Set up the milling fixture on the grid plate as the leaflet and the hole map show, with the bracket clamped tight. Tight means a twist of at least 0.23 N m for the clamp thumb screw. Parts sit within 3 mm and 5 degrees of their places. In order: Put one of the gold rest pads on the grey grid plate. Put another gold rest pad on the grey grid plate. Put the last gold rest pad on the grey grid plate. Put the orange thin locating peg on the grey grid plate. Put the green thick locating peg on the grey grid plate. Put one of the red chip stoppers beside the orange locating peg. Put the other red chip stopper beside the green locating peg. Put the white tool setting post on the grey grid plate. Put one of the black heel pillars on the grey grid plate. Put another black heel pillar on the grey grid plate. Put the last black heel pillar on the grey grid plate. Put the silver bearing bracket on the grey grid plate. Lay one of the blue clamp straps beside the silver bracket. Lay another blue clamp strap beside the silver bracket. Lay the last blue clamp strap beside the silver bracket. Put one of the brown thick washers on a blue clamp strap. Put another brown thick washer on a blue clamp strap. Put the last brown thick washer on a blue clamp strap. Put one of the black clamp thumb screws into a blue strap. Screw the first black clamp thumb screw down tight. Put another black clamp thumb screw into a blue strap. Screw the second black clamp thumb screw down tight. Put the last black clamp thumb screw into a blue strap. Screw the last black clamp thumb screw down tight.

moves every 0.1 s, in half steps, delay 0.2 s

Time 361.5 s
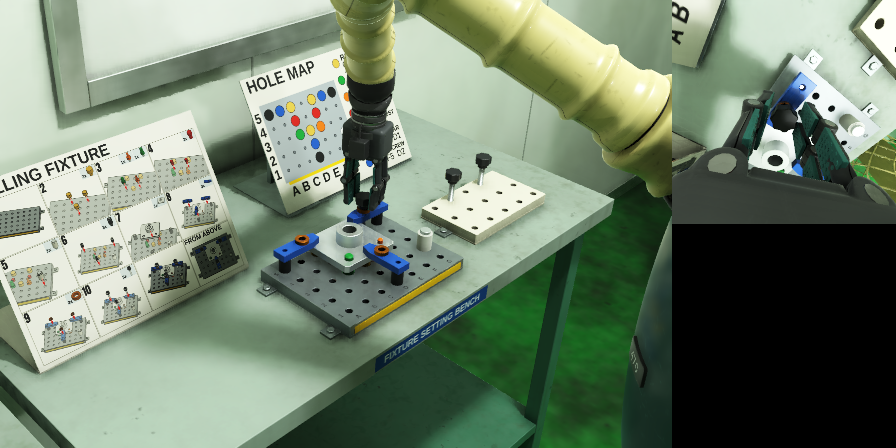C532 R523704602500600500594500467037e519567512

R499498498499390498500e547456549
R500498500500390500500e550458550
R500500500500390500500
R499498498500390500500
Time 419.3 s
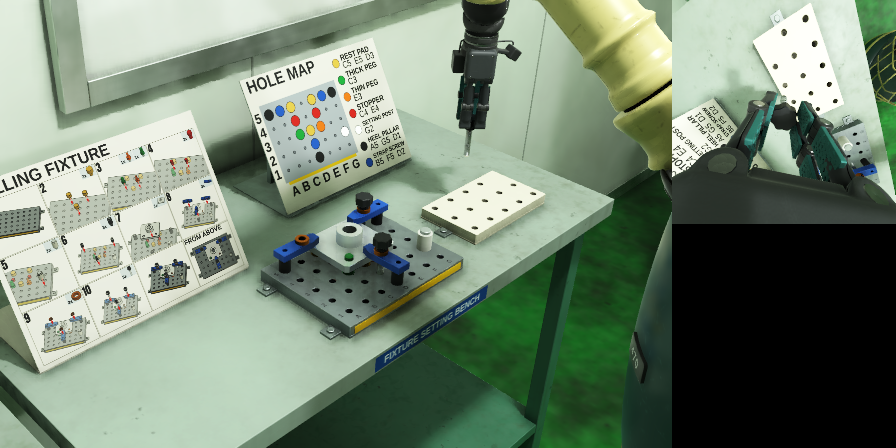C532 R571679637501600501506501400029e547547543

R417504437498470501500
R415500431498470501500
R416494426500470500500e477490436
R416494426500468500500
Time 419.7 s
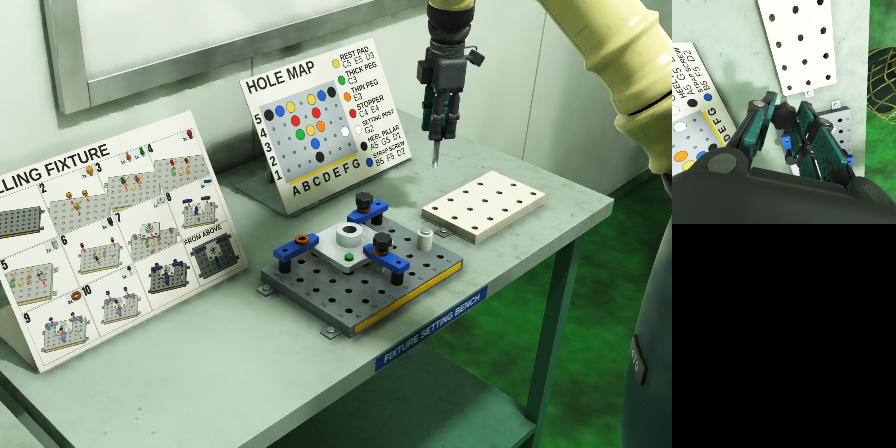C532 R554680623501600500528500404029e543543530

R417498428500468500500
R416500433498470501500
R415500431498470501500
R415498429499470502500
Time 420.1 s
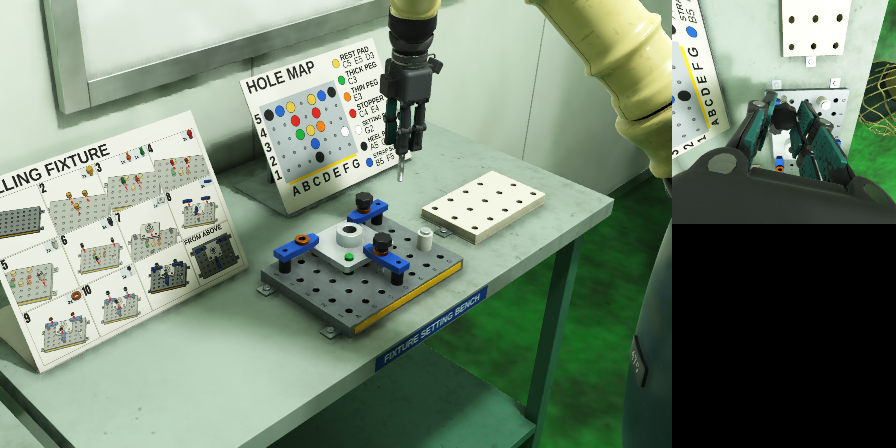C532 R536680608501600501550500413029e539542516

R416496426501470502500
R417498428500470500500e486502444
R418500432498470501500e484506446
R415502431498470501500e486506452
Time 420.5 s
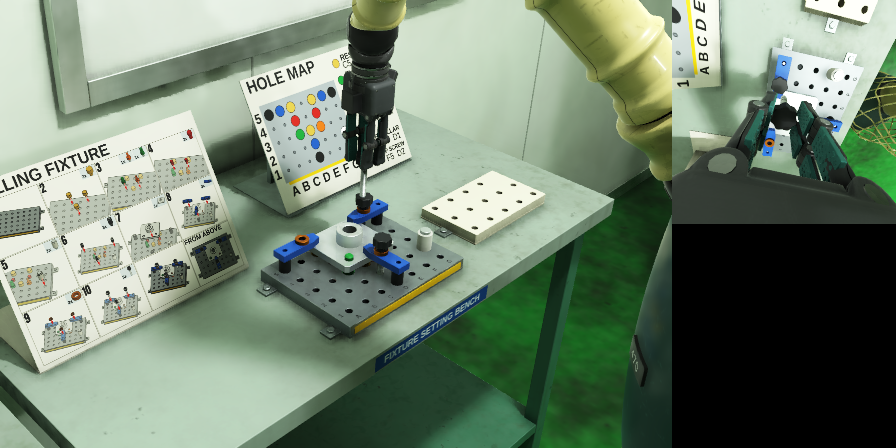C532 R520680594501600501566500425029e537541507

R418504432498470501500e490504457
R431510443501474502500e489508468
R447518455501480502500
R472528475498488501500
